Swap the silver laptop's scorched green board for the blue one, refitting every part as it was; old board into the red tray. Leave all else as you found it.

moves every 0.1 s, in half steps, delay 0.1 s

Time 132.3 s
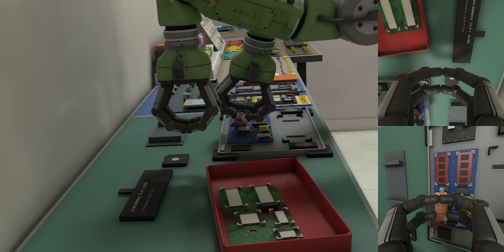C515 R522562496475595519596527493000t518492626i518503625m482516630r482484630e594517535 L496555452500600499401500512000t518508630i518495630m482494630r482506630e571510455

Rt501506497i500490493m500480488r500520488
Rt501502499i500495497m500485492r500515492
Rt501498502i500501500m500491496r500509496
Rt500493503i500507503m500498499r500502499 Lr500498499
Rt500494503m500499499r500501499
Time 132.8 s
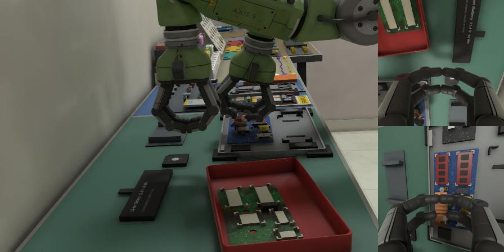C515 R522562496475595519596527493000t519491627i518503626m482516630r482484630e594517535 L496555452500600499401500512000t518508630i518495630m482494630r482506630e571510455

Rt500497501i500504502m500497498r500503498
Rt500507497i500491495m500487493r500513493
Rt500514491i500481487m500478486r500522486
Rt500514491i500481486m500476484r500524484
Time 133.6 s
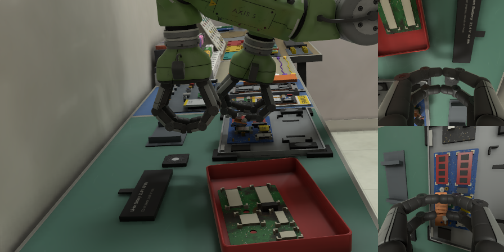C515 R522562496475595519596527493000t519492626i518503626m482516630r482484630e594517535 L496555452499600499401500512000t518508630i518495630m482494630r482506630e571510455

Rt499493503i500508503m500499499r500501499
Ri500507503 Li500503499
Rt500502499i500497499m500491496r500508496
Rt500511494i500485491m500482490r500518490
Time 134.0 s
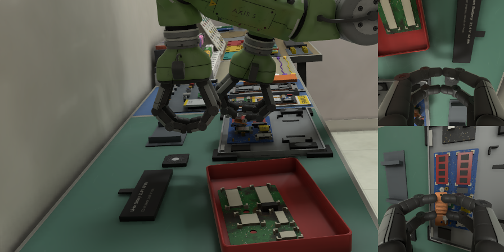C515 R522562496475595519596527493008t518486629i518509628m482517630r482484630e594517535 L496555452500600499401500512000t518508630i518495630m482494630r482506630e571510455

Rt500515490i500479485m500476484r500524484
Rt500511493i500485489 Lt500498499
Rt500506497i500490493m500480488r500520487 Li500502499
Rt500502500i500495497m500485492r500515492
Rt500498502i500501500m500491496r500509496
Rt500494503i500507503m500498499r500502499
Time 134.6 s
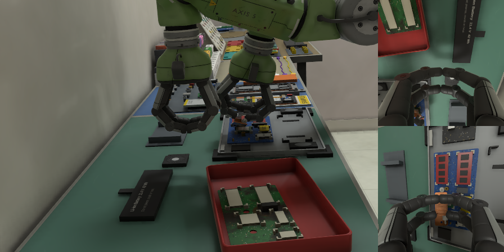C515 R522562496475595519596527493000t518492626i518503626m482516630r482484630e594517535 L496555452500600499401500512000t518508630i518496630m482494630r482506630e571510455

Rt500494503i500507503m500499499r500501499
Rt500499500i500501500m500494497r500507496
Rt500508495i500488493m500484491r500516491
Rt500515490i500480485m500476484r500524484
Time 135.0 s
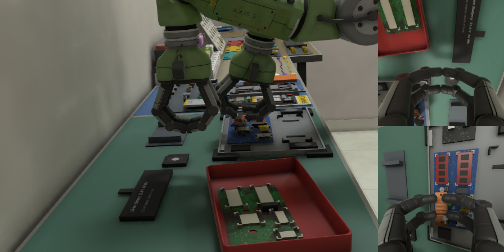C515 R522562496475595519596527493007t518486629i518509628m482516630r482484630e594517535 L496555452499600499401500512000t518508630i518496630m482494630r482506630e571510455

Rt500512493i500484488
Rt500507497i500489493m500479487r500521487
Rt501503499i500494496m500484491r500516491
Rt501498501i500499499m500490495r500510495
Rt500494502i500505502m500496498r500504498
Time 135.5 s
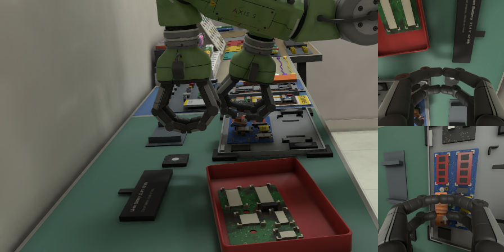C515 R522562496475595519596527493000t518492626i518504626m482516630r482484630e594517535 L496555452500600499401500512000t518508630i518496630m482494630r482506630e571510455

Rt500494503i500507503m500499499r500501499
Lt500499499
Rt500505498i500494497m500489494r500511494
Rt500513493i500483489m500480488r500520488
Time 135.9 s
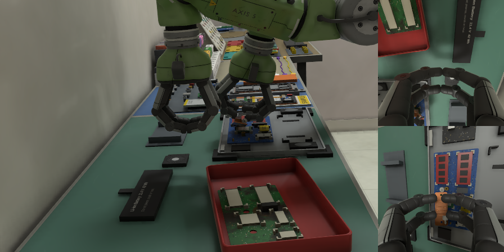C515 R522562496475595519596527493007t519486629i518509628m482517630r482484630e594517535 L496555452500600499401500512000t518508630i518496630m482494630r482506630e571510455

Rt500514491i500480486m500476485r500524484
Rt500509494i500486490
Rt500504498i500491494m500482489r500519489
Rt500501500i500496498m500487493r500513493
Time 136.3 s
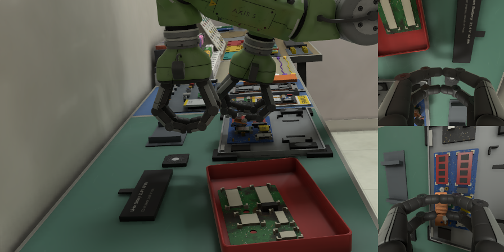C515 R522562496475595519596527493000t519492626i518504626m482516630r482484630e594517535 L496555452499600499401500512000t518509630i518496630m482494630r482506630e571510455

Rt500496502i500502501m500493497r500507497
Rt500493503i500507503m500499499r500501499
hold
Rt500501500i500501500m500494497r500506497
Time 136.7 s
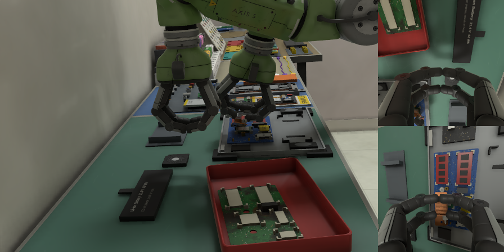C515 R522562496475595519596527493001t519488628i518505627m482516630r482484630e594517535 L496555452500600499401500512000t518509630i518496630m482494630r482506630e571510455

Rt500509495i500488492m500484491r500516491
Rt500515490i500480485m500476484r500524484
Rt500511493i500483488
Rt500507497i500488493m500479487r500521487
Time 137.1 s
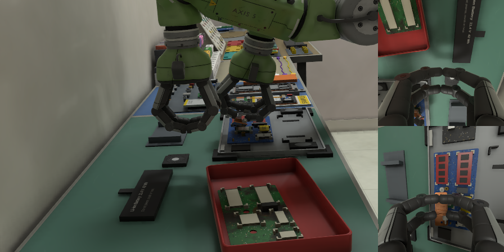C515 R522562496475595519596527493000t519492626i518504625m482517630r482484630e594517535 L496555452500600499401500512000t518509630i518496630m482494630r482506630e571510455

Rt500502499i500494496m500484491r500516491
Rt500499501i500499499m500490495r500510495 Lr500499499
Rt500494503i500505503m500496499r500504499
Rt500494503i500508503m500499499r500501499
Ri500506503 Lr500498499
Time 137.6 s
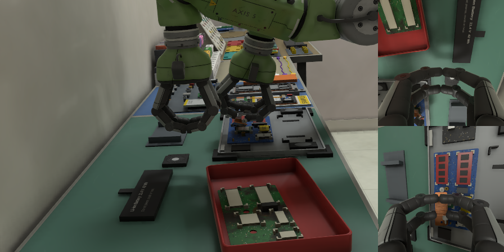C515 R522562496475595519596527493001t519488628i518505627m482516630r482484630e594517535 L496555452500600499401500512000t518509630i518496630m482494630r482507630e571510455

Rt500505497i500494496m500489494r500511494
Rt500513493i500483489m500480488r500520488 L499498498
R502500499498500496500t500514491i500480485m500476484r500524484 L492498491502500499500
R503502497495502489500t500509495i500487491m500477486r500523485 L488498488
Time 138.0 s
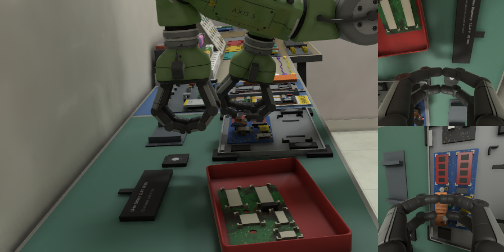C515 R522562496475595518596527493000t519492626i518504625m482517630r482484630e594517535 L495555452500600499401500512000t518509630i518496630m482494630r482507630e571510455

R502502495492502482500t500504498i500492495m500483490r500517490 L492498492
R503504492490502476500t499500501i500498499m500488494r500512494
R502506490489502474500t499496503i500503502m500494498r500506498
R501504491490502478500t500493503i500507503m500499499r500501499
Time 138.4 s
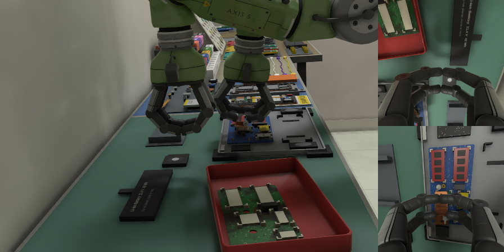C515 R522563494489599513599512490000t518491627i518504626m482516630r482484630e590515533 L493555450500600500401500512000t518509630i518496630m482494630r482507630e568509454

R500504496493500483500
R504504498495500489500t500502499i500498499m500492496r500509496
R504506498t500511494i500486491m500482490r500518490
R502508499t500515490i500480485m500476484r500524484
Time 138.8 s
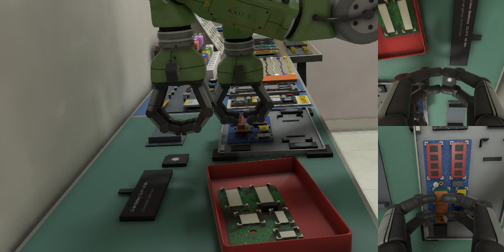C515 R523565492501600509599500490003t518488628i518507627m482517630r482484630e584513532 L493555450500600500401500512000t518509630i518496630m482494630r482507630e569509454

R503508501t500510493i500485489 Lr500497499
R503508501t500506497i500489493m500480488r500520487
Rt500502500i500495497m500485492r500515492
Rt500498502i500501500m500491496r500509496
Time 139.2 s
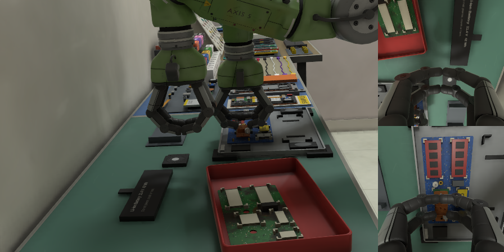C515 R522566492501600509599500489000t519492626i518503626m482517630r482484630e584514531 L493555450500600500401500512000t518509630i518496630m482494630r482506630e569509454

Rt500493503i500506503m500498499r500502499
Ri500507503r500501499
Rt500498501i500502501m500495498r500504498
Rt500507496i500490494m500486492r500514492
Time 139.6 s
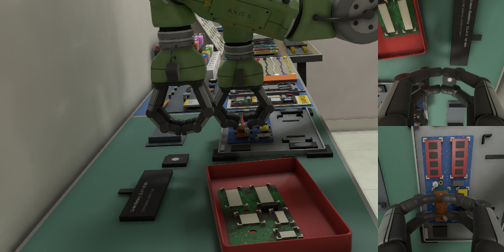C515 R522567492501600509599500490007t519486629i518509628m482516630r482484630e584514531 L493555450500600500401500512000t518509630i518496630m482494630r482506630e568509454

Rt500514492i500481487m500478486r500522486
Rt500513492i500483488m500477485r500524485
Rt500508496i500489492m500479487r500521487 Lr500498499
Rt500503499i500494496m500484492r500516492 Lt500498500
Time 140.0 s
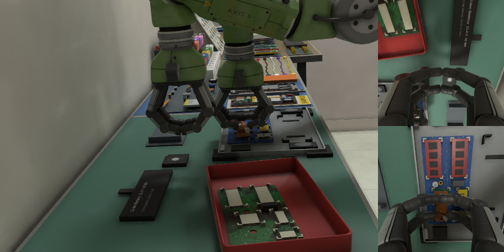C515 R523567492501600509599500490000t519492626i518503626m482517629r482484630e584514531 L493555450500600500401500512000t518509630i518496630m482494630r482506630e569509454

Rt500498501i500499499m500490495r500510495
Rt500494503i500505503m500496499r500504499 Lt500498499
Rt500494503i500507504m500499500r500501500
Ri500506503r500501499
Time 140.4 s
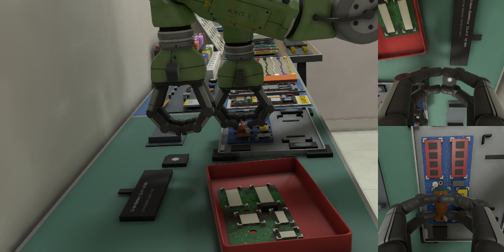C515 R523567492501600509599500490002t519488628i518506627m482517630r482484630e584514531 L493555450500600500401500512000t518508630i518495630m482494630r482506630e569509454

Rt500505497i500494496m500489494r500511494
Rt500512492i500483487m500480487r500520487
Rt500514491i500480485m500476484r500524484
Rt500509494i500486490
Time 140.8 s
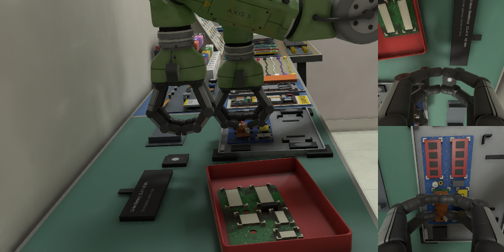C515 R523567492501600509599500490000t519491626i518503625m482517630r482484630e584514531 L493555450500600500401500512000t518508630i518495630m482494630r482506630e569509454

Rt499505498i500491494m500481489r500519489
Rt499501500i500497498m500487493r500513493
Rt500497502i500503501m500493497r500507497
Rt500493504i500508504m500499500r500501500 Lt500499499
hold
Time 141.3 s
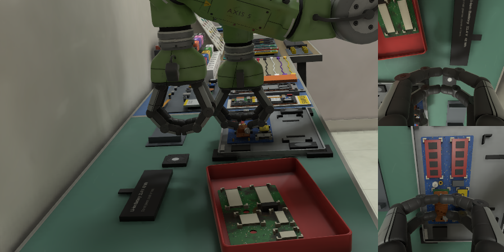C515 R523567492501600509599500490000t519490627i518505626m482516630r482484630e584514531 L493555450500600500401500512000t518508630i518495630m482494630r482506630e569509454

Rt500501500i500499500m500494497r500506497
Rt500509495i500487492m500484491r500516491
Rt500515490i500479484m500476484r500524484
Rt500511492i500484488
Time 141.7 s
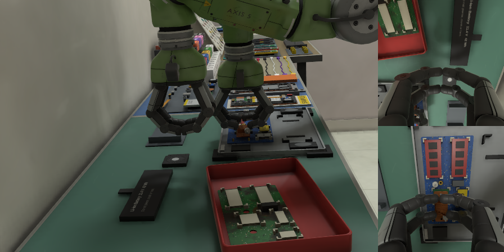C515 R523567492501600509599500490000t518491627i518503625m482516630r482484630e584514531 L493555450500600500401500512000t518509630i518496630m482494630r482506630e569509454

Rt500507496i500488492m500479487r500521487
Rt500503499i500493496m500484491r500516491
Rt500501500i500496497m500486492r500514492
Rt500493503i500507502m500494497r500506497
Rt500486504i500518504m500503500r500496500
Rt500485505i500521505m500506501r500494501
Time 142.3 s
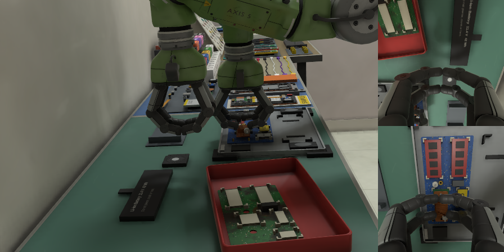C515 R523567492501600509599500490002t519488628i518506626m482516630r482484630e584514531 L493555450500600500401500512000t518509630i518496630m482494630r482506630e569509454

Rt500491502i500515503m500507501r500493501
Ri500507501m500505501
Rm500502500r500498500
hold
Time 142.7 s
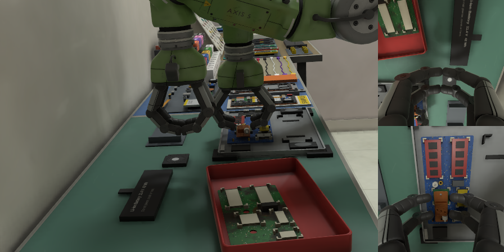C515 R523567492501600509599500490032t519476631i518524630m482523631r482477631e584514531 L493555450500600500401500512000t518509630i518496630m482494630r482506630e569509454

R502494504t500501500i500499500
R502488504
R501486513t500501500
R499488529498500501500
R498492546494500501500
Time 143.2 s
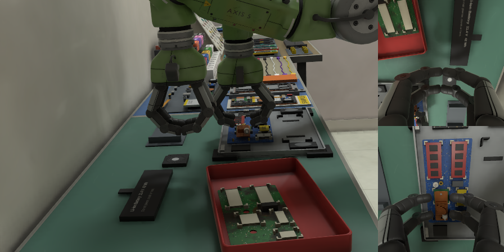C515 R522565493501600509599500490030t519477631i518523630m482523631r482477631e585513532 L493555450500600500401500512000t518509630i518496630m482494630r482506630e569509454

R498498560494502501500
R497500554496500500500
R499500538496500500500
R500498520
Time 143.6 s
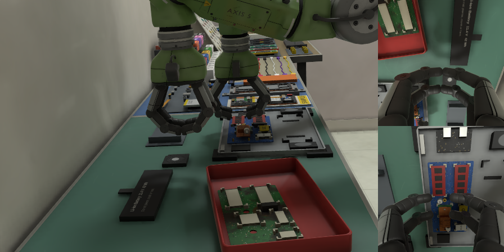C515 R522564504500600504599500489030t519477631i518523630m482523631r482477630e588515538 L493555450500600500401500512000t518509630i518496630m482494630r482506630e569509454

hold
hold
hold
hold
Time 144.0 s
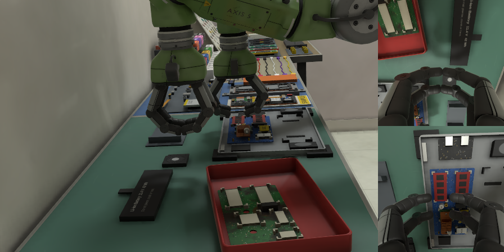C515 R521564506500600503599500489030t519477631i518523630m482523631r482477630e588515540 L493555450500600500401500512000t518509630i518496630m482494630r482506630e569509454

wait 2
R503498503
Lr500499499
Lt500498499
hold
Lr500498499
R501500502t500503500i500497500m500497500r500503500
R501502502t500505500i500495500m500495500r500505500
